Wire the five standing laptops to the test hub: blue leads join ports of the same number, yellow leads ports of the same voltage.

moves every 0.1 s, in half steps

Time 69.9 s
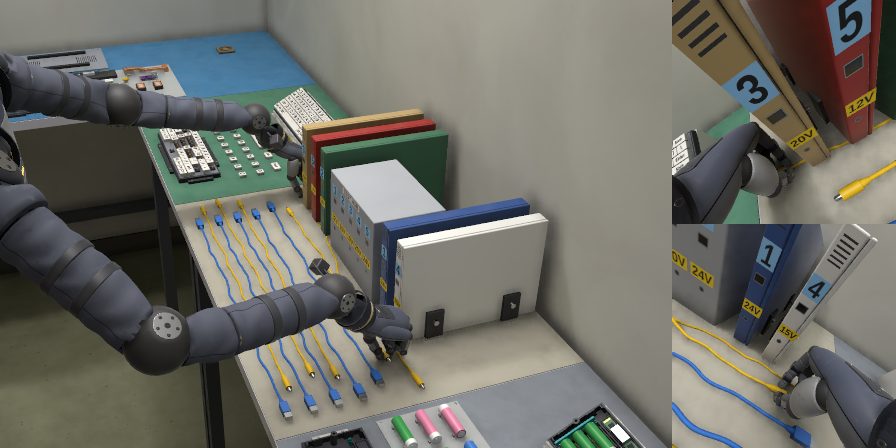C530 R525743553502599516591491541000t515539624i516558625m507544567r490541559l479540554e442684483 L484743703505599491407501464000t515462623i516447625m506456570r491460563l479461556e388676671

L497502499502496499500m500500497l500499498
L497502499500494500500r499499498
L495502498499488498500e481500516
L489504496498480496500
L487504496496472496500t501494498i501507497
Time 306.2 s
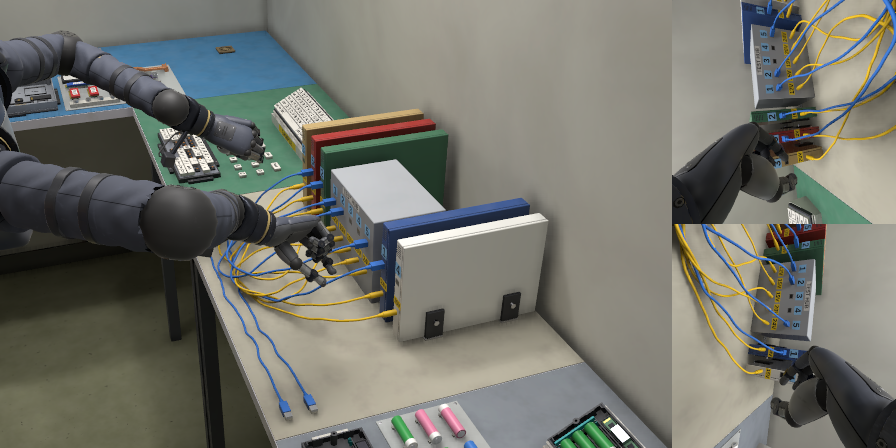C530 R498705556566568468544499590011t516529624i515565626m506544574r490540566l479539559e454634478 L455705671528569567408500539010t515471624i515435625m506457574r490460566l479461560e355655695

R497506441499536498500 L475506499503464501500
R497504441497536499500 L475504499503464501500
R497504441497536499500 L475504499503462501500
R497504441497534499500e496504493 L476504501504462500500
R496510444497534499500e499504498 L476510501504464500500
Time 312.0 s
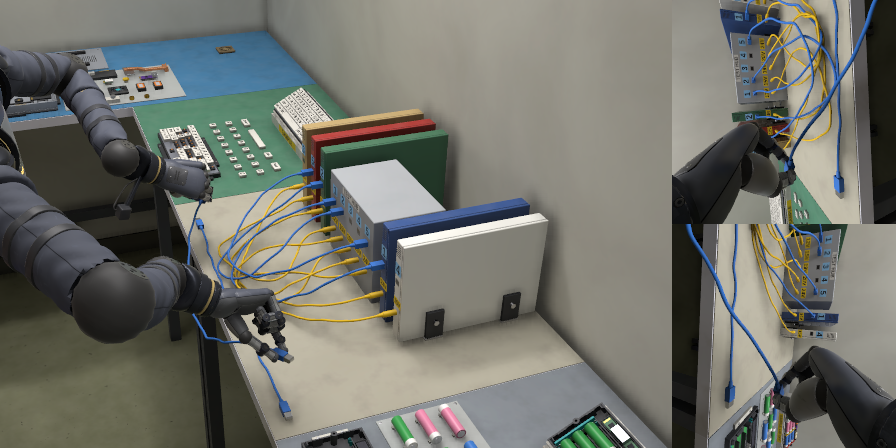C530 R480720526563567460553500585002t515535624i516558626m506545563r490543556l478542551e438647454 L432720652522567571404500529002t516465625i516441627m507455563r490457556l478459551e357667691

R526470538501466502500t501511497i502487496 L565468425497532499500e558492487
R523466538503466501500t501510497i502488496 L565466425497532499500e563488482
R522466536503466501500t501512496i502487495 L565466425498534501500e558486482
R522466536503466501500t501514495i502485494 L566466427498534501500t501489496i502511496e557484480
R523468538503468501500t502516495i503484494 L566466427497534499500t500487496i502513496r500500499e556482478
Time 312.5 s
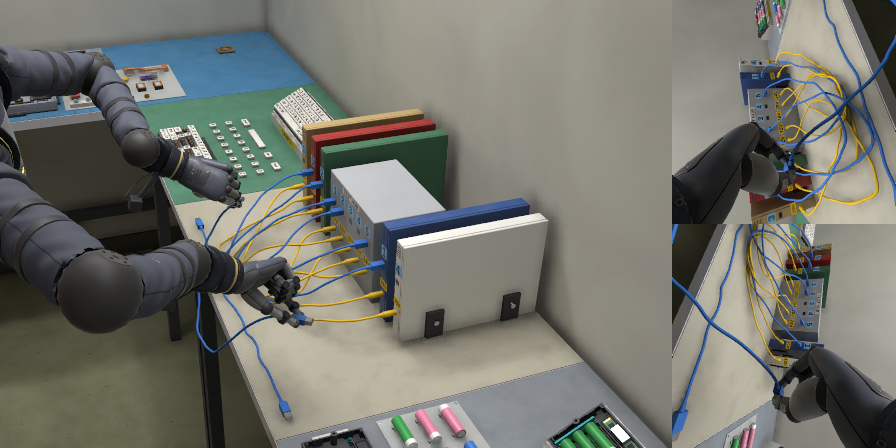C530 R487711537571568483523499597002t515534624i516558626m506545563r490543556l478542551e436641451 L452711631542568560418501557002t516466625i516441626m507455563r490457557l478459551e374664686

R524468539500466500500t502518494i503482493 L566468427497534499500t500486495i502514495e554480478
R529472539500466500500i503481493 L568470430499534498500t501484494i503516494e554478473
R532478538503468501500 L569476436499532498500t502483494i503518493
R541490538503468501500e527470531 L575490449497532499500t502481493i503519492
R553504538501468502500t501513496i502486495 L582504463497532499500
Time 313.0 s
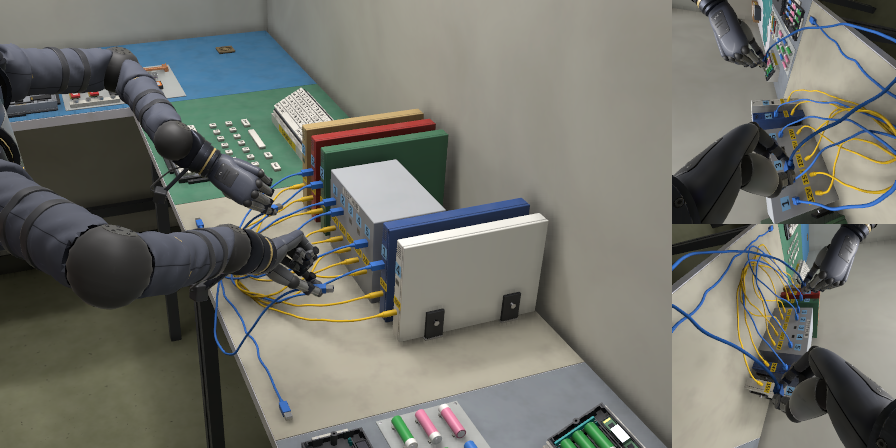C530 R495704549573568507492498600002t515535624i516558626m506545562r490543556l478542551e440633455 L472704612559568543440502580002t515465624i516442626m507455563r490457556l478459551e388658679

R562518543501470502500t501508498i502491497 L588518474497530499500t502482494
R566526543501472502500t501509497 L589526482498530501500i503519493
R566526538501474502500m500500501 L586528488498526501500
R562524534502478499500t501511497i501489497 L579526492497522499500
R552522528502486499500t501509498i501490497 L565524501499514498500
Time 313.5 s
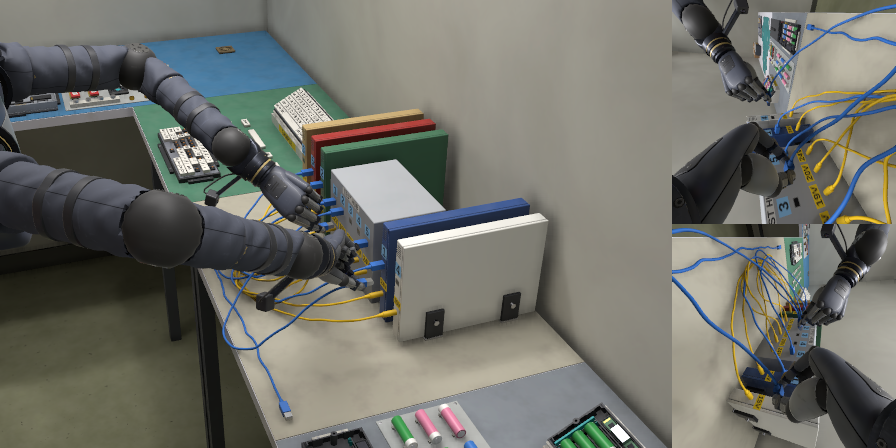C530 R513711560568569525467498595002t515535624i516559626m507545563r490543556l478542551e451633472 L496710606568569526462503592002t515465624i516442626m507455563r490457556l478459551e400653669

R544518521500494500500 L551520508499506498500
R531512513 L532514511t502484495i503516494l500499500
R517508507r500500501 L518508509t501490497i502511496r500499499
L507502505t501491497i502510497r500499500
R500500500
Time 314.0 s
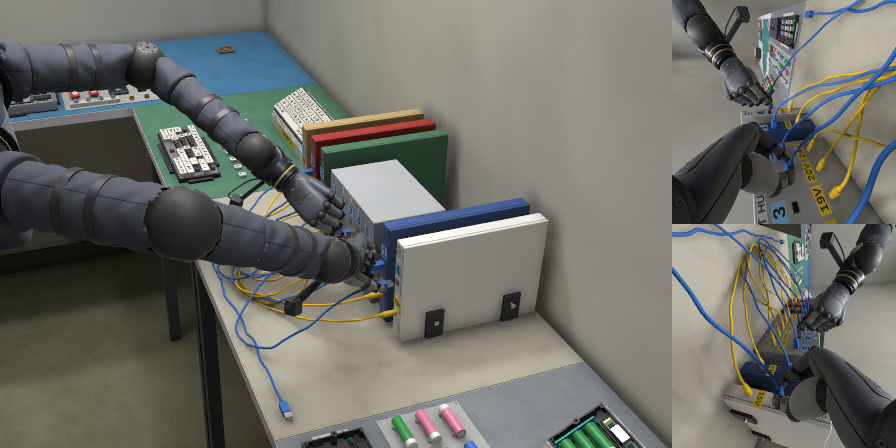C530 R521714564567569527465498594003t515534625i516558626m507545563r490543557l478542551e455636480 L504714608569569524464504593002t515465625i516441626m507455563r490457556l478458551e405651664

Li501510497
Ll501501500
hold
R505500502504506503500 L504502500
R509500504505510506500 L507504501503500501500
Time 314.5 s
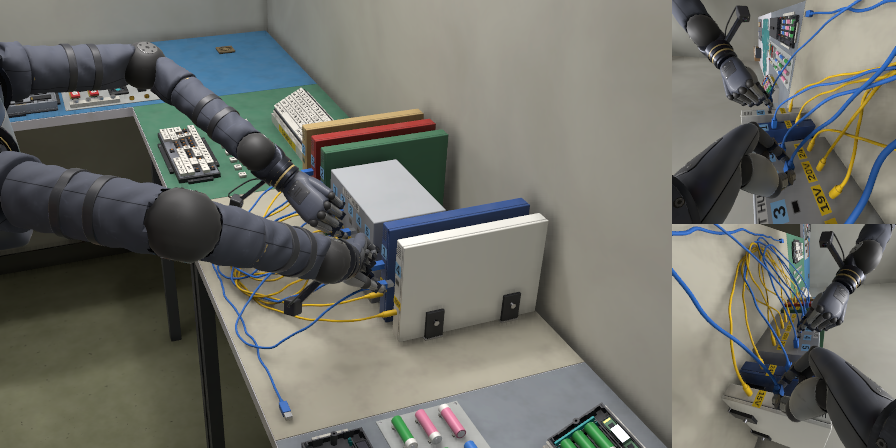C530 R521714564567569527467496594003t515534625i516558626m507545563r490543557l478542551e455636480 L505714608569569524464504593002t515465624i516441626m507455563r490457556l478459551e405651664

R511500504 L509502500
R509498504 L508500503
R509500504 L507502505500502500500
R509498504 L507500505
R510500502502498499500 L511500508500502500500t501489497i502511497r500501500
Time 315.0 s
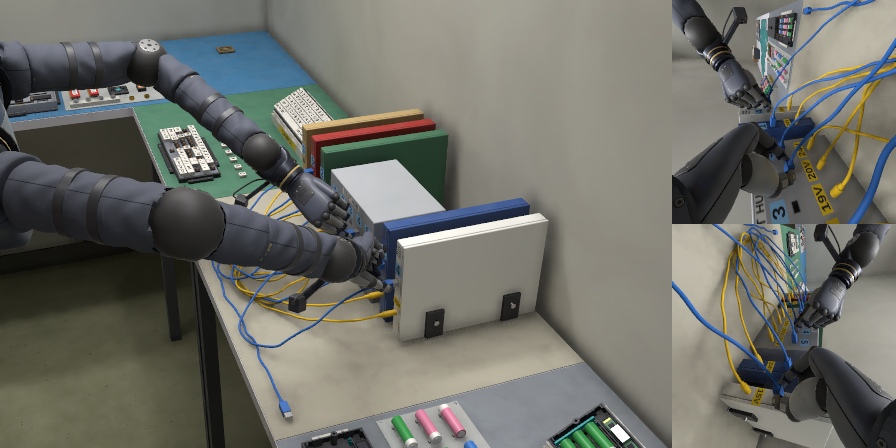C530 R523714565567570526469494595003t516534625i516558626m507545563r490543557l478542551e456637482 L507714609569569524465502594002t516465624i516441626m507455563r490457556l478459551e407648661

R512500501502496499500t501511497 L513500509500504500500t501488496i502512496
R512502501t501513496i502488496r500500499 Lt500486496i502514495
R509502504t501514495i502486495 L509502509t500485495i503516494r500499500
Rt501515494i502484494 Lt500483494i503517493l500499500
Rt501517494i503483494m500500499 Lt500481493i503519493
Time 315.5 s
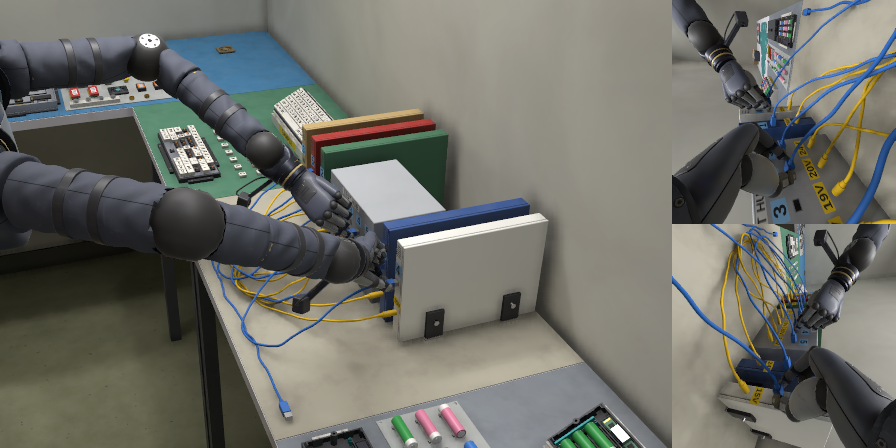C530 R524714565566570528467494594002t516535624i516558626m507545563r490543556l478542551e456637483 L508714609569569522467503594002t516465624i517442626m507455563r490457556l478459551e408645660

Rt501519493i503482493
Lt500482494
Rt501518494
hold
R504502500
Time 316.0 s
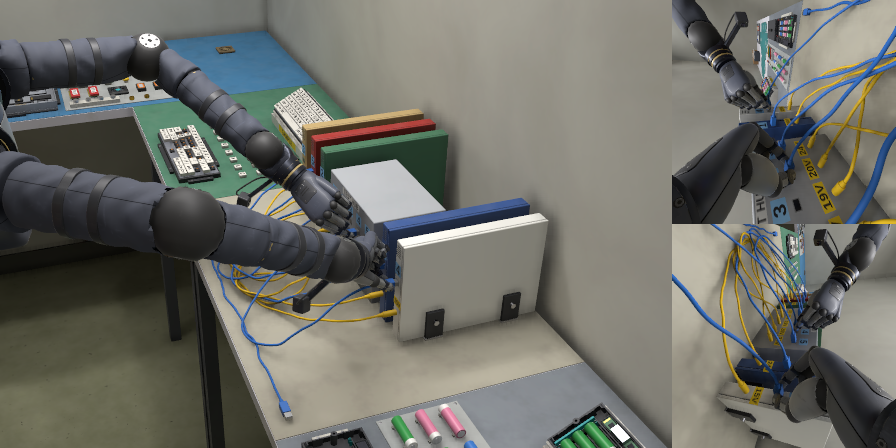C530 R524714565566570528467494594002t516535624i516558626m507545562r490543556l478542551e456637483 L508714609569569522467503595001t516465624i516441626m507455563r490457556l478458551e408645660

R506502499t502521492i504479491 Lt501479492i504522491
R512502501500498500500t502526490i505475489 L511502508500502500500t501475489i505526488
R515504504t502526489i504474488 L514504511t501474489i505527488
R518504504500496500500i504474488 L518502513500504500500
R522502504500496500500 L521504516
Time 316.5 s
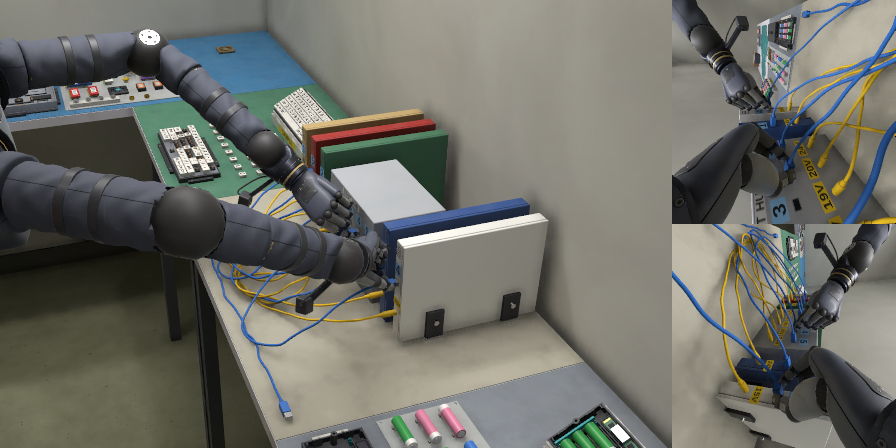C530 R525714565566570529465494594001t516535624i517558626m507545562r490543556l478542551e457638484 L508714610570569520470503595001t516464624i516442626m507455563r490457556l478458551e410641657

R525504505500496500500 L525502519502502499500
R529504508499496498500 L525504523502502499500
R530504507 L527506522502502499500t501475489i505528487
R530504507499500498500 L526506521
R526504507500500500500 L523504520500500500500
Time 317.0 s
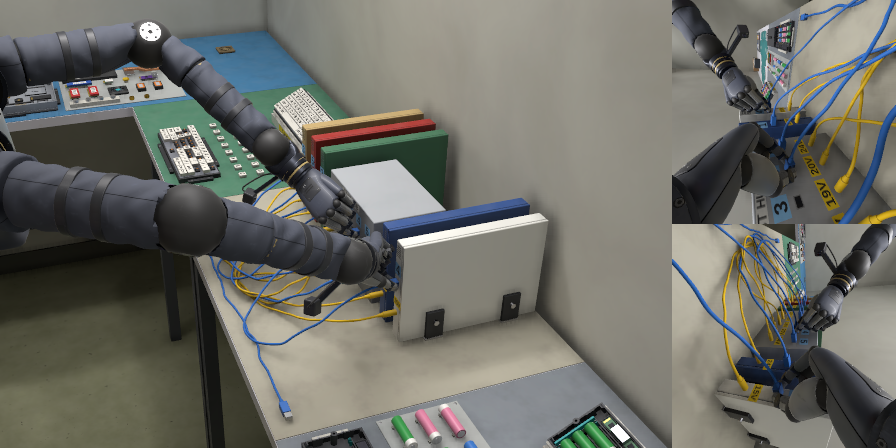C530 R527714566564570531462494592001t517536624i516558626m507545562r490543556l478542551e458638487 L510714610570569518473503596000t518463624i516441626m507455563r490457556l478458551e412636652

Ri505472487
hold
L521504519502496499500
hold
hold
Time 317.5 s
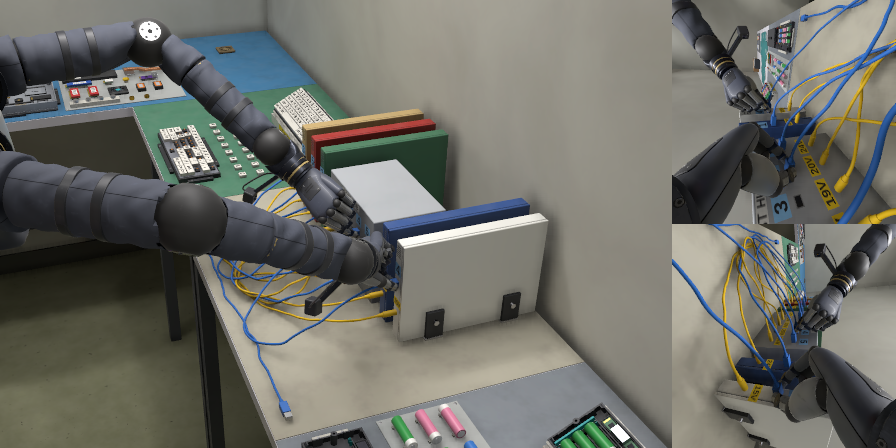C530 R527714566564570532461493592001t517536624i516558626m507545562r490543556l478542551e458638487 L510714610570569517474503596000t518463624i516441626m507455563r490457556l478458551e413635652

R516502505t500519493i503479491 L516504514t500482493i504522491
R509500504t500507498i501493498 L509500509t500494498i501508498
R504500503t500499500i500501500 L505500506t500501500i500499500
R501498502t500498500i500502500 L502498504t500502500i500498500
R495494498t500497500i500503500 L496494500t499503500i499498499
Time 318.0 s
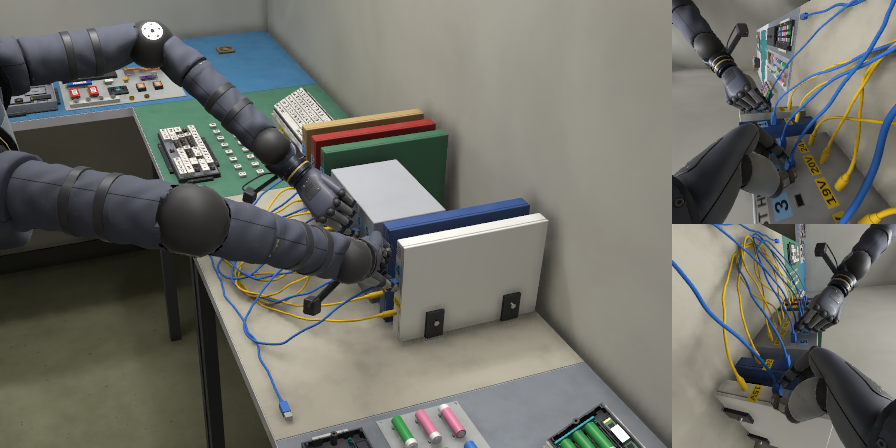C530 R527714566565570531462494592004t518533624i516560626m507545562r490543556l478542551e457637485 L510714611570569518473502596003t519464624i515438627m507455563r490457556l478458551e411636655

R489488496t500497500i500504500 L489488496t499504500i499497499
R480480492500504500500t499495500i500506500m500499505r500499502l500500503 L479480493500498500500t498505500i499496499m500502503r500502504l501502502
R470472486500508500500t498497500i499504499m500499504r500498506l500499503 L466474495500494500500i500497499m500501507r500501504l500501503
R463470480497516499500m500499508r500500505l501498506 L454472503500484500500t498503501i500499500m500501505r500501505l500501504
R459472476497524499500m500500505r500499503l500499504 L446474513500474500500t498502501i500501500m500500503r500500502l500501503
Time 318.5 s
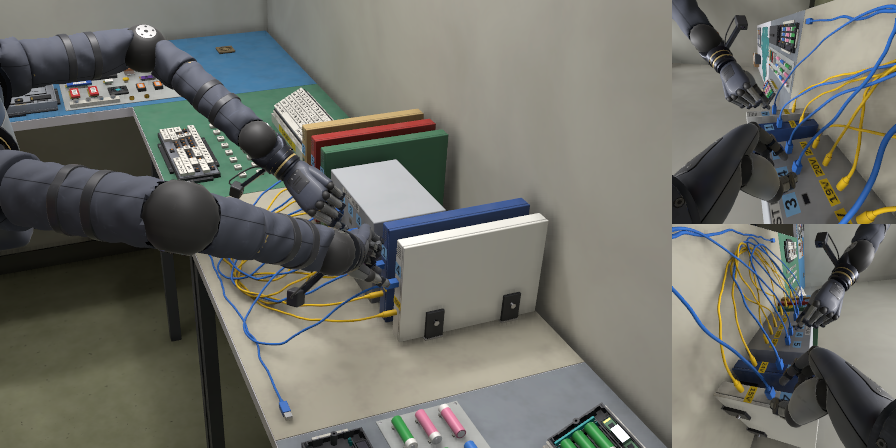C530 R521708563567570526468495595011t516528624i515565625m507544567r490541561l478540554e454632478 L503708610569569523467502594010t517470624i515434625m507457568r490458560l478459554e404644666

R455478473498532501500r500500502l500500503 L442476522502466499500m500500502r500502504l501502504
R454482471498536501500m500500502r500500502l500500502 L439478526502464499500r500502504e460536536
R460486469499536498500m500500502r500500502 L437486531502462499500m500500502l501501503
R464492469499536498500r500500502 L438492538503462501500m500500502r500500502
R469500469497536499500m499500502r500500502l501500501 L440498546501462502500m500500502
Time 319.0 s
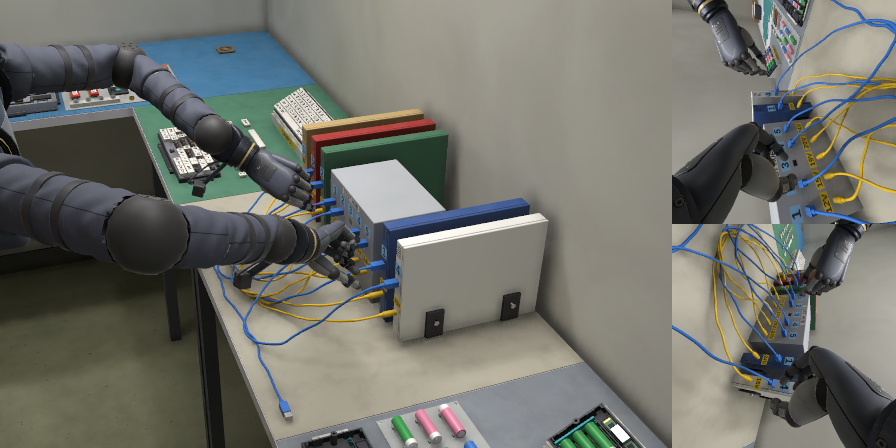C530 R509704553572569503501496600011t516528624i515566625m507544572r490541564l478540558e447631465 L485703619557568545437501578011t515471625i515434626m507457571r490460565l479461559e392656676

R473504469497536499500m499500502r500500502 L441504552500462500500m500500502l500500501
R475504468497536499500 L442508554503462501500m500500502
R475504468497538499500m500500501r500499501l500499501 L444506553503462501500m499500502
R475504468497538499500 L443506551503462501500e478508513
R474504466497536499500 L441506552503462501500m500499501e479504513
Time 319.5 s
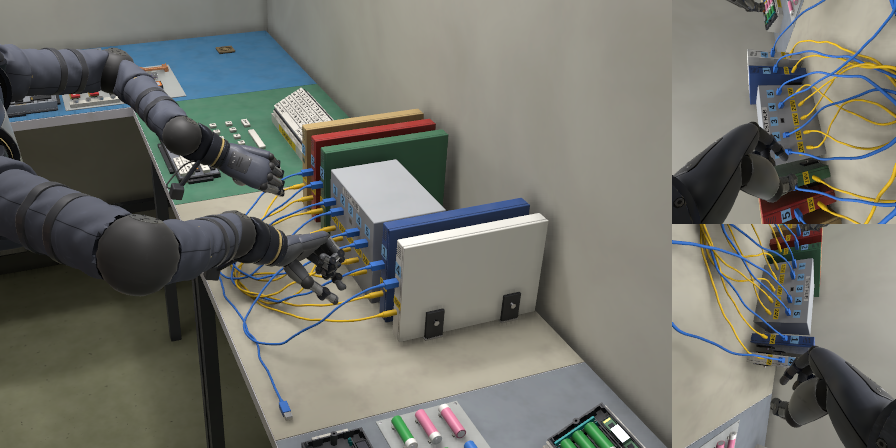C530 R502705544568569476535498594011t516528624i515566625m506543574r490540566l479539560e445636462 L468704634538568563414501551011t515471625i515434626m506457573r490460566l479461559e384660681

R474506466497536499500 L442506554503462501500m500499501e480508510
R477506467497538499500 L442506554503462501500e480508510
R478504469497538499500 L444506553501462502500
R477504467497536499500 L445508555501462502500
R476504465496536500500 L443506556503462501500
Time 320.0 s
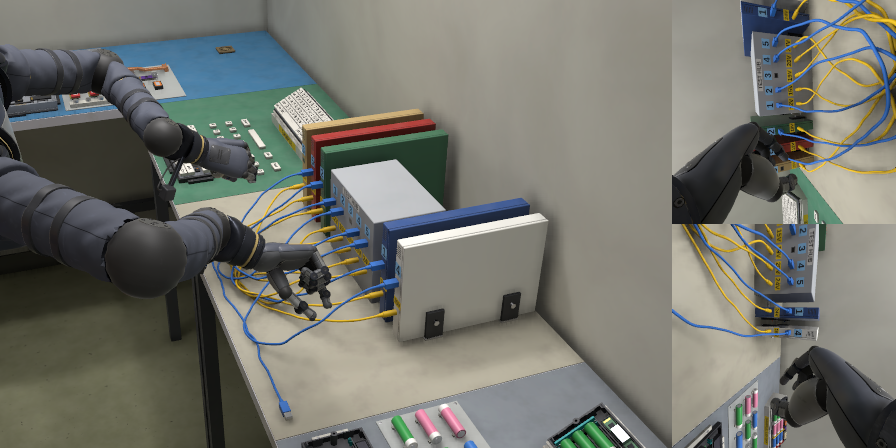C530 R495706533556568453565499576011t516528624i515566625m506543574r490540566l478539560e447638464 L451706649513567573401501517011t515471625i515435626m506456574r490460566l479461559e377662685

R477506467496538500500e518502522 L444506553503462501500
R477514471497536499500 L446514549501464502500
R478524473497532499500 L452526542501468502500
R479542477497526499500 L460544531503472501500e488518499
R481558480497522499500 L466558522503476501500e495524494
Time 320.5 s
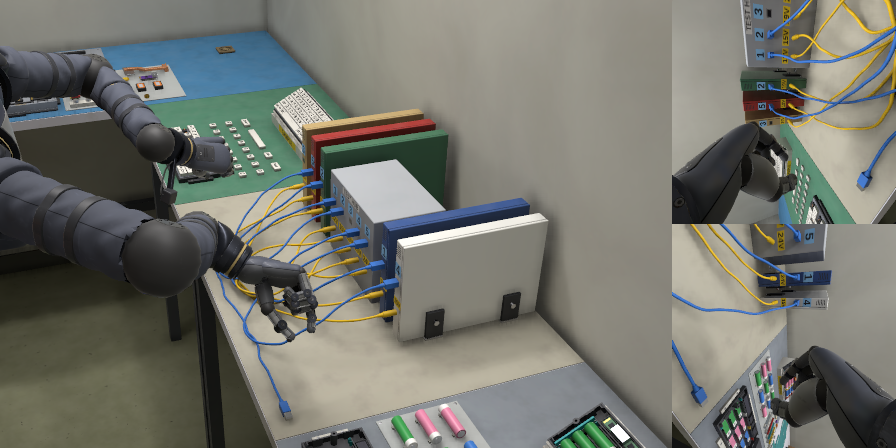C530 R488712525539566436585500553011t516528624i515566625m506543574r490540566l478539560e450642470 L436712662489567574401500485011t515471625i515435626m506456574r490460566l479461559e371666687

R482570482498520501500 L470568515501478502500e495532489
R481572485500520500500 L472572512501480502500e494534487
R482568487499518498500 L474570511500482500500e494532487
R485562487497516499500 L476564510500484500500
R488546490500512500500 L481546507500488500500
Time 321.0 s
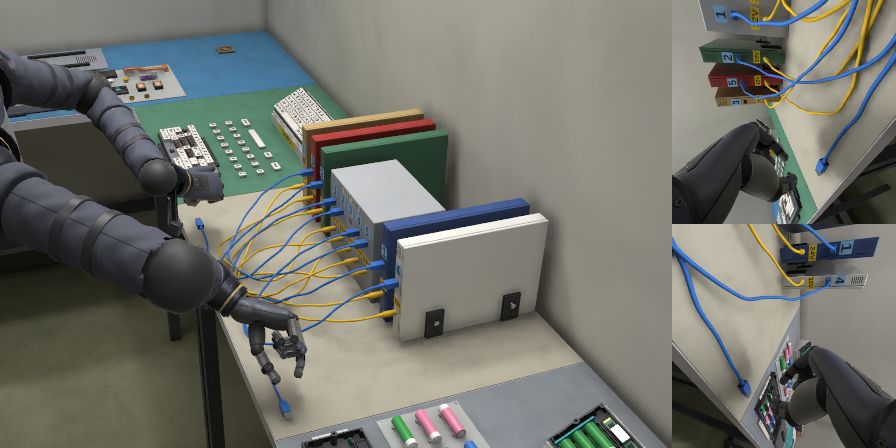C530 R483730520528565429593500536011t516528624i515566625m506543574r490540566l478539560e453654477 L428731665475566571406500467011t515471625i515435626m506456574r490460566l479461559e369675683

R493530495500508500500 L488528504500494500500
R496514496 L494512501
L496504500500498500500
L498500501
hold
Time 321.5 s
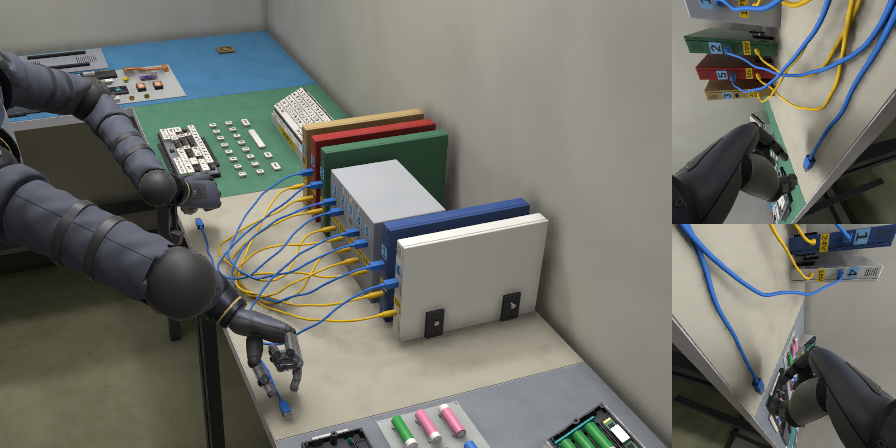C530 R481734519525565428594500533011t516528624i515566625m506543574r490540566l478539560e452657479 L426735666472566570407500463011t515471625i515435626m506456574r490460566l479461559e368677683

hold
hold
R501506502 L500506500500502500500
R501514502501498502500 L500514500502504499500
R503524501 L501524502502506499500
R502532499502498499500e501512511 L503530501500508500500
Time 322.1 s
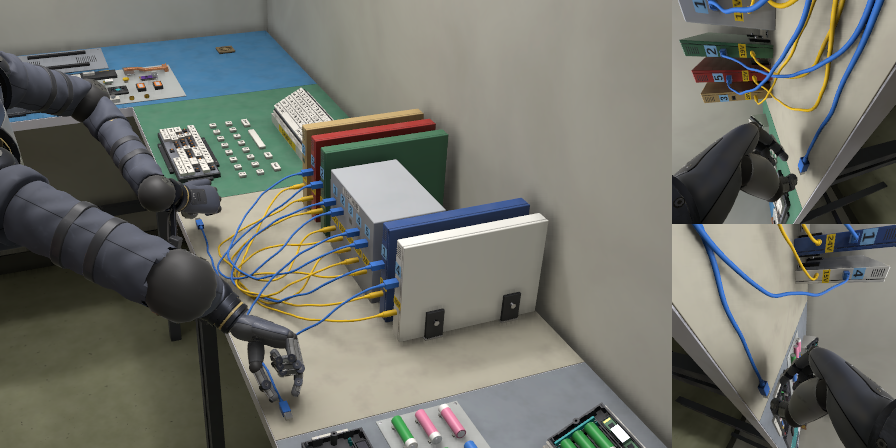C530 R482738519525566429594500534011t516528624i515566625m506543574r490540566l478539560e452658479 L427738666475565571406501467011t515471625i515435626m506456574r490460566l479461559e368678682

R500532500 L500532500
R500526500500498500500 L500526500500502500500
R500518500 L500518500
R500512500 L500512500
hold
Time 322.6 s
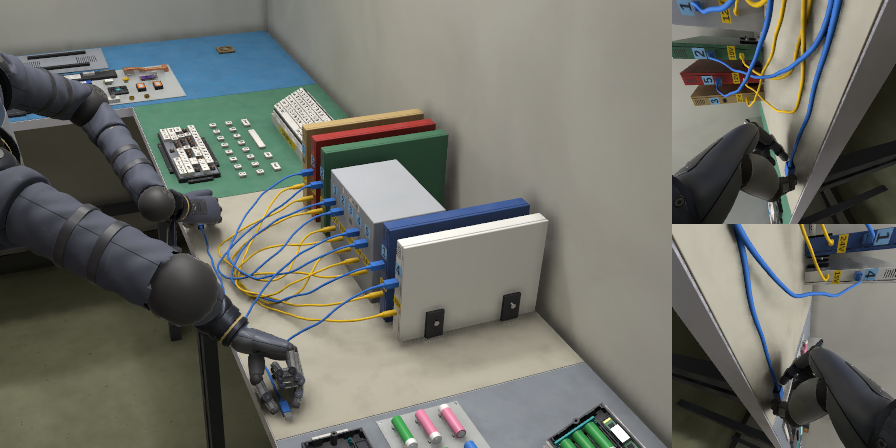C530 R482744519526566429594500535011t515528624i515566625m506543574r490540566l478539560e452661481 L427744666476565572405500468011t515471625i515435626m506456574r490460566l479461559e368680681

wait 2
R500502500t500505500i500496500 L500502500t501494500i501506500
R500504500 L500504500
Ri500496500 Lt501493500i501506500
Rt501505500i501494500 Lt501493499i501508499
Rt501505500i501494500 Lt501493499i501509499
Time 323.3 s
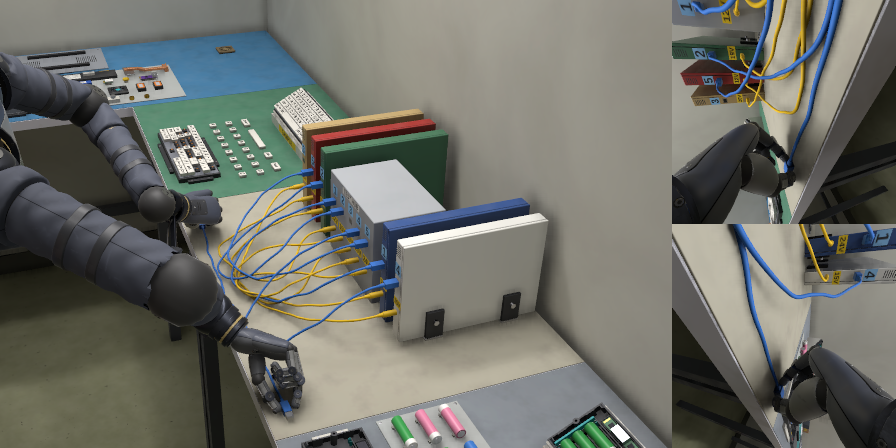C530 R482744520527566430594500535006t514533625i515564626m506543574r490540566l478539560e452662482 L427744666476565572405501468004t514466625i515437627m506456574r490460566l479461559e368680681

Rt501505500i501493500 Lt500494499i501509499
Rt500505500i501491499 Lt501495498i502508497
Rt500501500i501490499 Lt501489496i502514495m500500497r500500498l500499498
Rt501506498i502489497l500500499 Lt502483494i503520492r500500497l501500497
Rt502513495i503484494m500500497r500500497l501500497 Lt502483494i504521492m500500497
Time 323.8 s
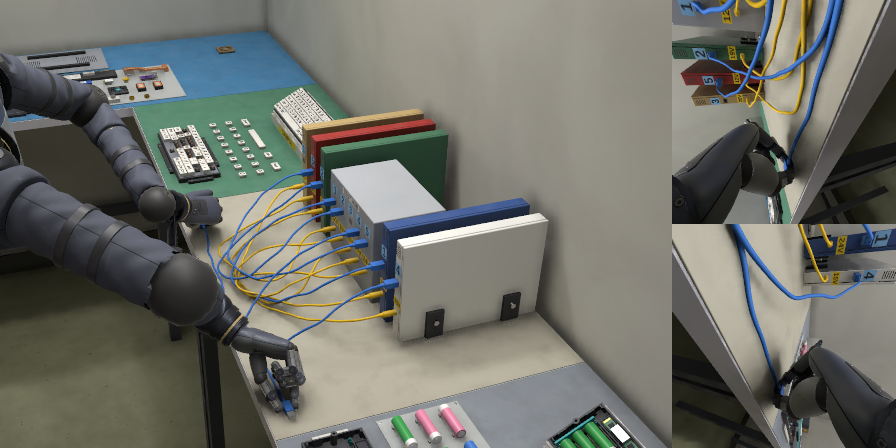C530 R482744520527566430594499535002t514535625i515561627m506543574r490540566l478539560e452662482 L427744666477565572405501468000t515463624i515439626m506456572r490459564l479461558e368680681

Rt503519492i504479491 Lm500500497r500500497l501499497
R496498497t502518493m500500497r500500497 L497498499m500500497r500500497l501500497
R496490497t502517494i504478492m500500497r500500497l501501497 L496490497499502503500m500500497
R497476499501498502500m500500497 L496476497499504503500m500500497r500500497l500500498
R497462499500494500500t501512497i502484495m500500497r500500497 L496462500500506500500t502489496i501515495m500500497l500500498e496476515
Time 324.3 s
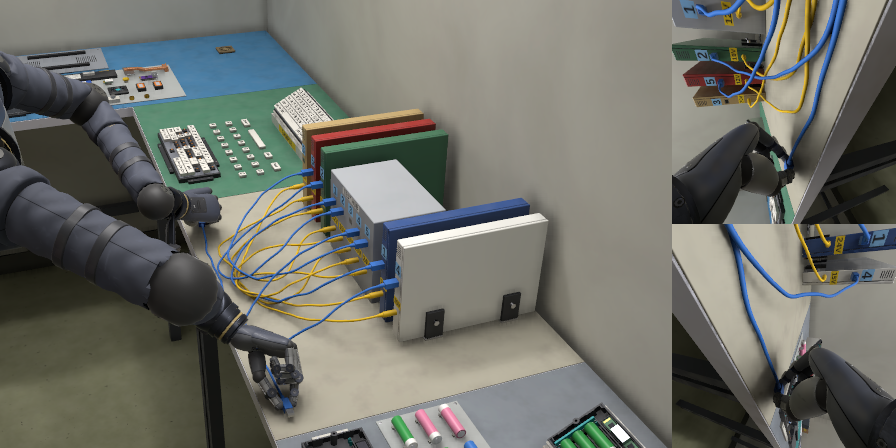C530 R482741520527566430593500536000t515537624i517560626m506544569r490540561l479540555e452660480 L427741666477565572405500470000t515463624i517440626m506456568r491460560l480461554e367679682

R492456497500484500500t501508498i500489497m500500497r500500497l500500498 L492456497500514500500t501493498i500511497m500500497r499499497
R487454497500476500500t501509498m500500497l500500498 L490454494500524500500m500500497l500499499
R484458499501470502500t502510497m500500497r500501498e478476448 L487458493500530500500i501510497
R484464499503466501500m500500497r500501498l500501499e470480441 L487462493497534499500m500499498r500499499
R485466501502464499500t502511496i502489496m500501498l500501499e463486436 L489466492497536499500t502491497l500499499
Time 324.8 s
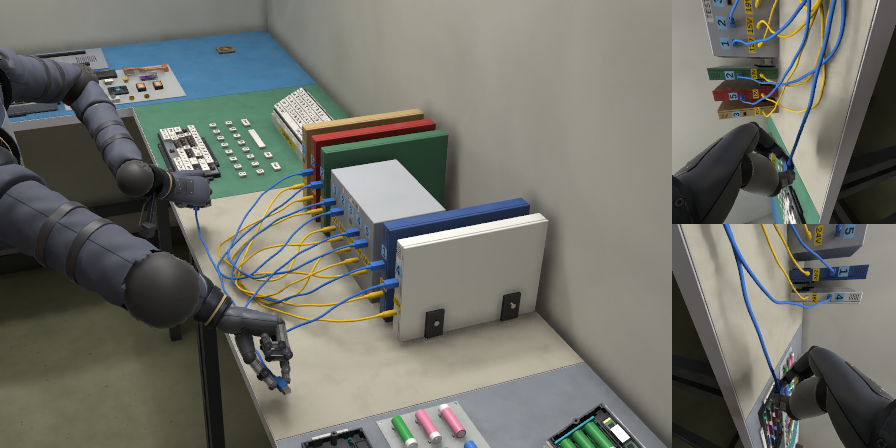C530 R479730520542567438582500557001t515535625i515560627m506544565r490541558l479540553e448653468 L425730664494566575400500492002t515464625i516440626m506456564r490459557l479460552e360670689

R484468508502462499500t501510497i502490497m500501498r500501499l500501499e463486445 L491468491498534501500r500499499
R487470527501464502500t501511496i502489496l500501499e478482466 L498470496498534501500r500499499
R492468547501466502500t500510497r499501499 L507470505499534498500
R496468572502468499500r499501499 L518470513499532498500
R497470589502468499500 L524470517498532501500t501490497
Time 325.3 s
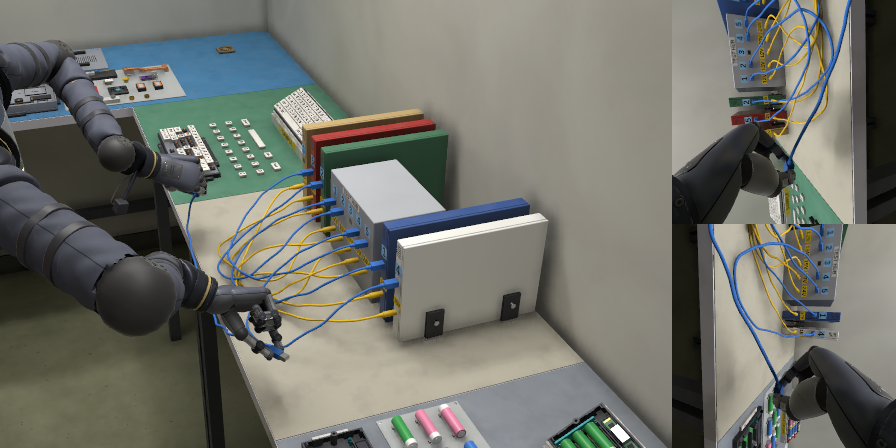C530 R477721530560567457559499581002t515536625i516560626m506545563r490542557l478542551e444649461 L427721664519567572403501525002t515465624i516440626m506455563r490458556l478459551e348659695

R498470595501468502500t501510497i501490497r500501500 L526470521498530501500
R498468595501468502500e531484549 L526470521498530501500t501489497i502511497
R498468595502468499500e532480551 L528470520497532499500t501487496i502513496l500499500
R499470597502468499500e530482550 L528468520497532499500t501486496i502515495
R499470597501468502500e526480552 L528468520499532498500t501484495i502517494
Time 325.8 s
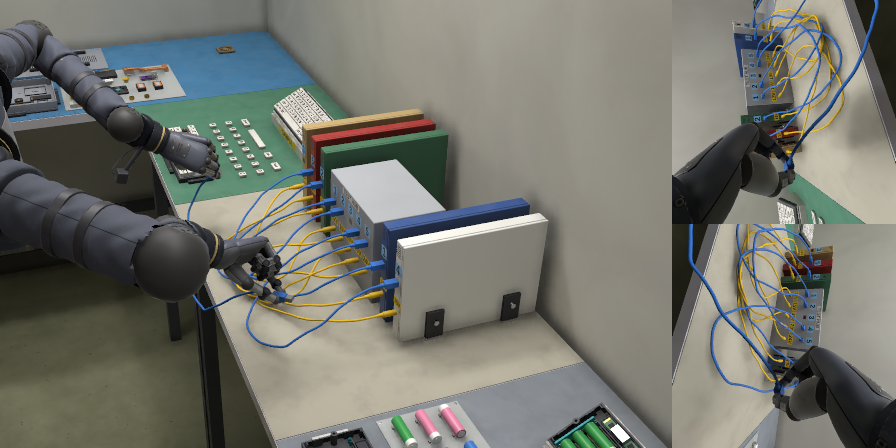C530 R477713558570568477532499595002t515536625i515560626m506545563r490542557l478542551e453645474 L435713669538568563415500552002t515464624i516440626m506455563r490458556l478458551e337650698

R499468597501468502500e525472550 L528470520499530498500t502483494i503518493r500499499
R498470595503468501500e522472549 L528472520498530501500t502482493i503519492
R500470594503468501500 L528470520498532501500m500500499
R506474593503468501500t501512496i502488496 L532476520498532501500i503518493
R513484588503470501500t501511497i502489497 L537484520497530499500
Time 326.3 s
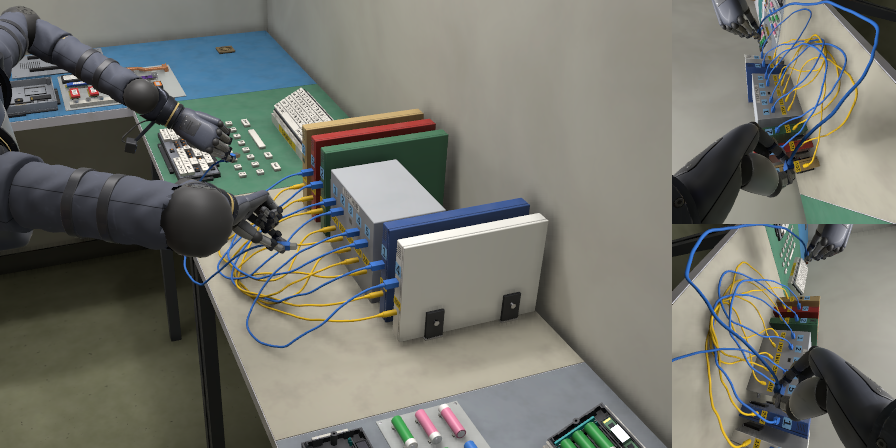C530 R477705585573568500502498600002t515536625i515560626m506545563r490543557l478542551e458639489 L443705674555568548434501575001t515464624i516441626m506455563r490457556l478458551e333643698

R521496568502474499500t501513496i502487496r500501499 L540494518497524499500t502485495i503516494
R525504550500480500500t501514495i502485495 L539504516500520500500t501490497i502511497
R525508541501484502500t502516495i503483494e505494529 L537510511500518500500t501492498i502509498e528476502
R526510538503484501500t501510497i502488496m500500499l500500499e505496529 L537510515499514498500i501509497m500500501e579422487
R525510537502484499500i502489497 L537512520499514498500e588412483
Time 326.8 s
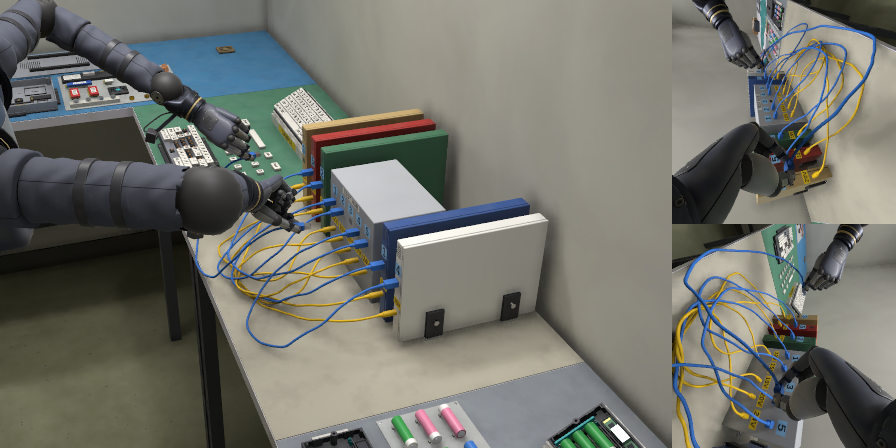C530 R483706601571569514483497599001t515536624i516560626m506545563r490543556l478542551e460637499 L454707677563569536448503585002t515465625i516440626m506455563r490457556l478458551e345633698

R527512536500486500500t501509497m500500501 L539504529502514499500t501490497i501510497e574440483
R527514536501486502500m500500501l500500501 L530516521500516504500t501490497i501509497e552482487
R530516541503484501500 L536520518499514503500e550504488
R538520548502482499500 L547520523500516500500r500500501e562514485
R545520545500486500500 L554522522500514500500e559522484
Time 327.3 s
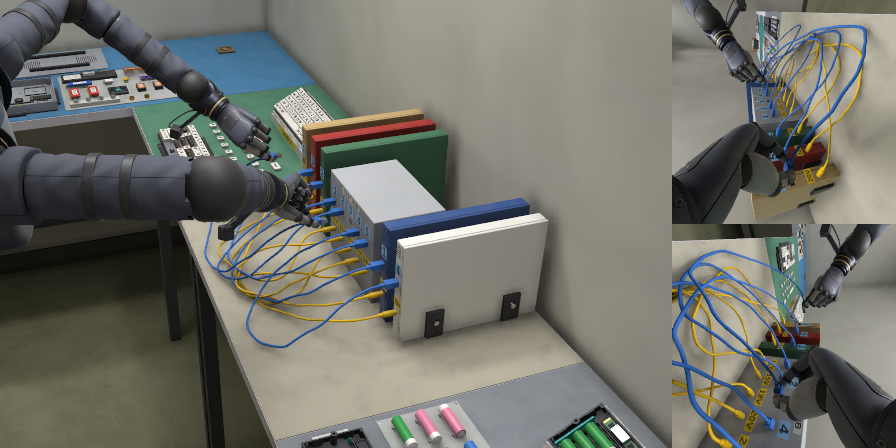C530 R492710613568568525468497595002t515536624i516560627m506545563r490543556l478542551e461638509 L465710684568568527461502592002t515465625i516440626m506455563r490457556l478458551e363627694

R545520531500492500500t501511497l501500500 L551522517500508500500e551530486
R536516518t501510497 L537518511500504500500e535528489
R521510507 L521508507e520522495
R511502504 L511502504
R503500501r500499500
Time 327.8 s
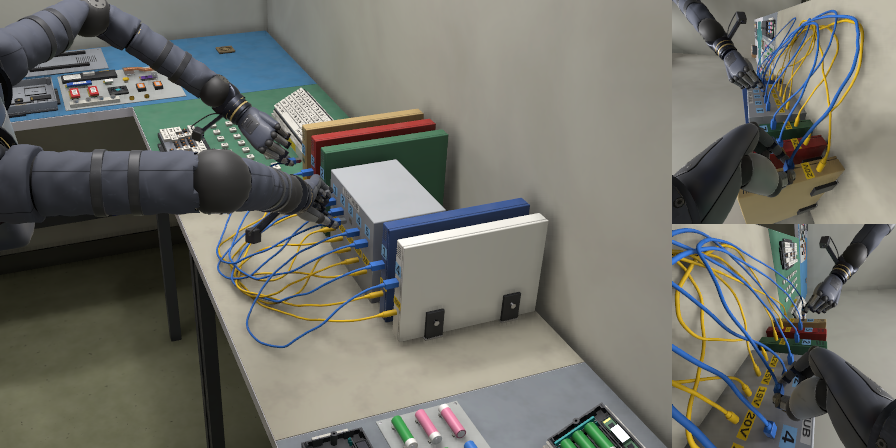C530 R500713618567569528465497594002t515536624i516560627m506545563r490543556l478542551e461639516 L475714687569568524466502594002t515465625i516440626m506455563r490457557l478458551e372633691

hold
hold
hold
R504500500 L504498503495494503500
R506502499 L507498505489490505500e504504498
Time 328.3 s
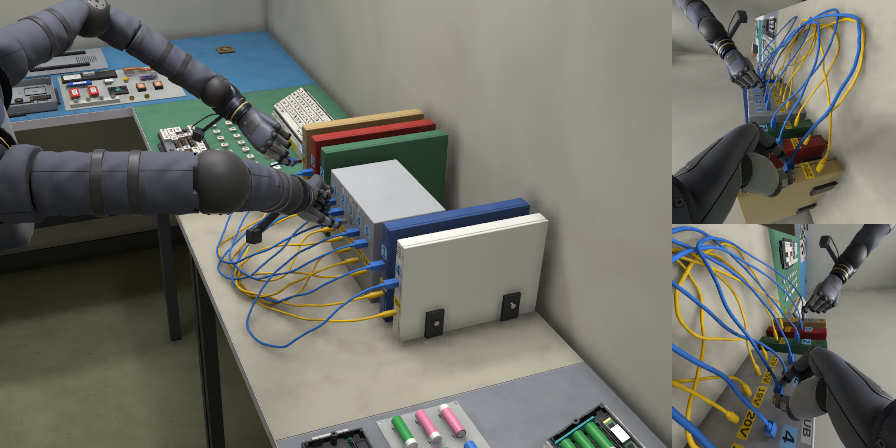C530 R501714618568568528465497594002t515536624i516560627m506545563r490542556l478542551e461640516 L475714687568569524464504593002t515465625i516440626m506455563r490457557l478458551e372633691

R504502500 L506500504e502506499
Le500504500
hold
hold
hold
hold
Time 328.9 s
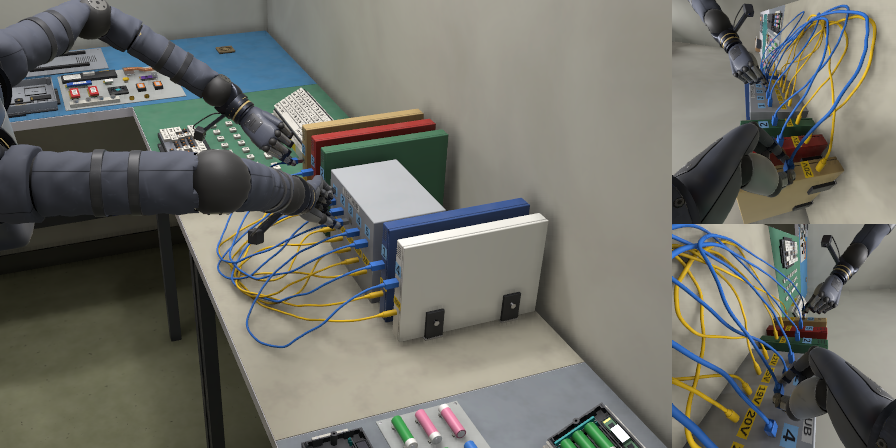C530 R501714618567568528465497594002t515536624i516560627m506545563r490542556l478542551e461640517 L476714688566571524461506592002t515465625i516440626m506455563r490457557l478458551e373634691

R502500499 L500500500501502502500
R502500499501502502500 L503500501e506504499
R504500500 L505500502501502502500e502506499
R507498501500500500500 L505500502e504510500
R508500503 L507500501
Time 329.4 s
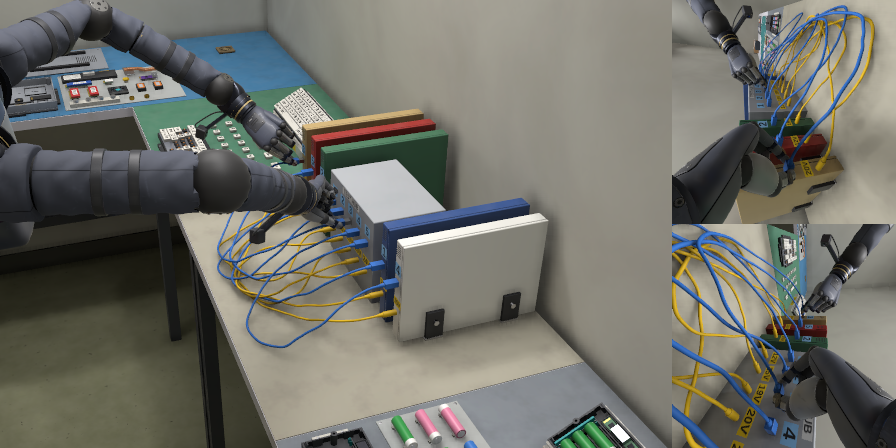C530 R502714618567569527466496594002t515536624i516560627m506545563r490542556l478542551e461640517 L476714688566572523462505593002t515465625i516440626m506455563r490457557l478458551e373635690

R510500502500498500500 L509500504500502500500
R512500501500496500500 L512500505500504500500
R513500500 L512500505t500490497e505512497
R512500501500498500500t501511497i501487496 L511500504500502500500t500488496i502512496
Rt502513496i502486495r500501500 Lt500486496i502513496r499500499
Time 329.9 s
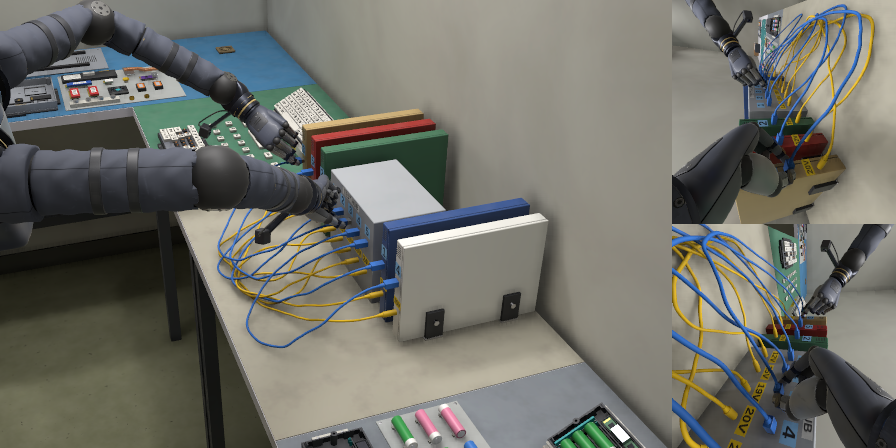C530 R504714619566569529463496593002t516536624i516560627m506545563r490542556l478542551e461639518 L478714689566572521465505593002t516464625i516440626m506455563r490457557l478458551e375637690

R509500500t501515495i502484494m500500499 Lt500485495i502515495
Rt502517495i503483494 Lt501483494i503517494m500500499
Rt502518493i503481493 Lt500482493i503519493
R509502500t502522491i504478491 Lt501479492i504521492
R513504500t503526489i505473488 L511502504t502475489i505525489
